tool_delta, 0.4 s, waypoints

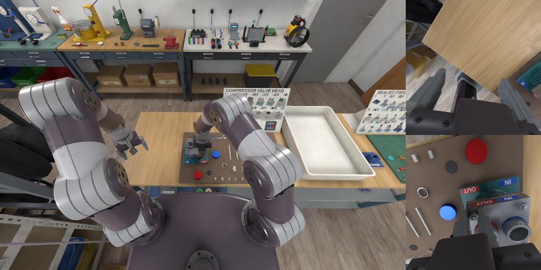R -1 731 401, 1 100 -1, -100 1 3, 18. L -330 646 350, 0 100 1, 87 0 49, 94. Base. Head 0 55. Camera 861, 0 82 57, 100 0 0

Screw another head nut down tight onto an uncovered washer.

R500500501500500499490 L500500500 B500500500 E500500
